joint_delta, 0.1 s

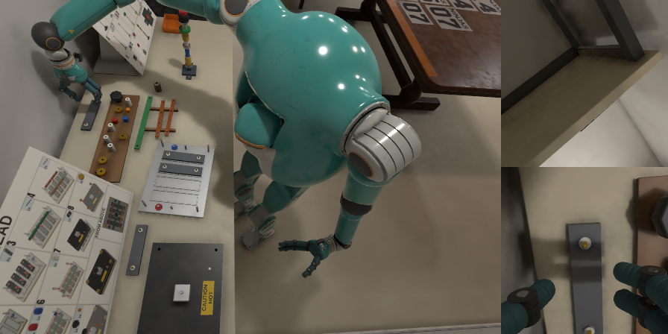R joints 64 77 -67 72 -87 71 39, 492 -502 821, 0 0 -100, -86 51 0, 44, tips 0 -31 145, 12 30 147, -12 30 146. L joints -11 5 36 24 -42 104 -107, 102 323 610, 97 -19 14, 7 81 58, 126, tips 0 75 145, 12 -74 147, -12 -74 147. Torso joints 470. Base. Camera 413 315 1544, -35 -36 -86, -84 53 12

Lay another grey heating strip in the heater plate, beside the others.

R499499500500499499501500t500500500i500500500m500500500 B500500500
